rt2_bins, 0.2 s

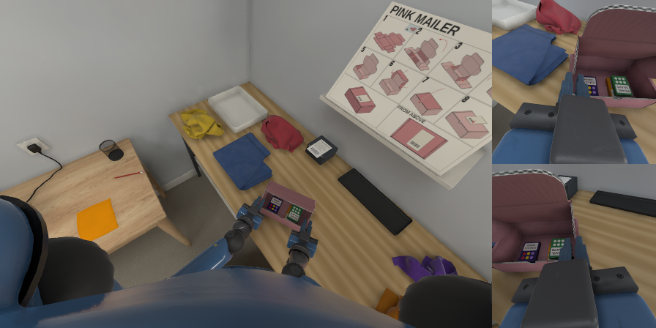R 347 -216 116, 86 -36 -36, -34 -93 11, 10. L 428 -25 115, 85 -38 -36, -44 -89 -9, 10. Base. Camera 100 6 888, 55 5 -83, 9 -100 0

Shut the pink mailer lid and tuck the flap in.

0 126 125 130 93 151 147 228 127 132 130 162 122 109 228 128 128 128
